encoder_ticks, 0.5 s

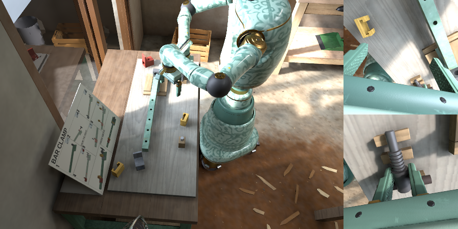R joints 75 7 -96 99 -144 102 -28, 360 35 43, 0 0 -100, 100 0 0, 26. L joints 113 64 -109 118 -116 100 -114, 414 302 199, 0 0 -100, 71 -71 0, 110. Torso joints 355. Base. Camera 337 1235 1171, 4 -62 -79, -100 -8 0
2904,2132,952,3171,414,3206,1726,26,3329,2778,806,3388,726,3183,756,110,355,0,0,2048

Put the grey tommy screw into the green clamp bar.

2936,2142,978,3197,417,3242,1715,16,3327,2778,804,3382,725,3181,750,110,355,0,0,2048
